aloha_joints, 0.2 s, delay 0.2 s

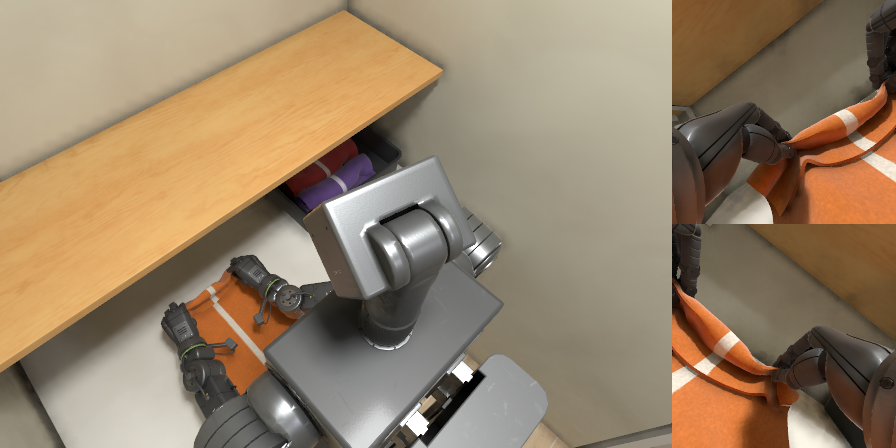R joints 9 12 -54 82 -80 -41 107, 512 5 66, 72 17 -68, 68 4 73, 0, tips 14 33 105, 19 46 107, 3 42 106, -10 39 102, -24 40 91. L joints -12 5 -5 94 -51 5 59, 505 160 72, 71 -18 -68, -68 5 -73, 0, tips 13 -33 105, 18 -46 107, 3 -45 107, -11 -38 102, -23 -40 92. Torso joints 840. Base. Camera -37 185 1078, 39 -40 -83, -69 -73 3
[-0.215, 0.084, -0.090, 1.637, -0.895, 0.093, 1.032, 0.00, 0.013, -0.033, 0.105, 0.018, -0.046, 0.107, 0.003, -0.045, 0.107, -0.011, -0.038, 0.102, -0.023, -0.040, 0.092, 0.164, 0.211, -0.943, 1.427, -1.401, -0.713, 1.869, 0.00, 0.014, 0.033, 0.105, 0.019, 0.046, 0.107, 0.003, 0.042, 0.106, -0.010, 0.039, 0.102, -0.024, 0.040, 0.091, 0.840, 0.000, 0.000, 0.000]

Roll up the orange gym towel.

[-0.158, 0.041, -0.053, 1.547, -0.899, 0.145, 0.999, 0.00, 0.020, -0.076, 0.075, 0.015, -0.017, 0.091, 0.005, -0.029, 0.098, -0.011, -0.039, 0.102, -0.023, -0.040, 0.092, 0.213, 0.186, -0.947, 1.331, -1.441, -0.699, 1.940, 0.01, 0.019, 0.075, 0.077, 0.015, 0.019, 0.092, 0.005, 0.029, 0.098, -0.010, 0.039, 0.102, -0.024, 0.040, 0.091, 0.840, 0.000, 0.000, 0.000]
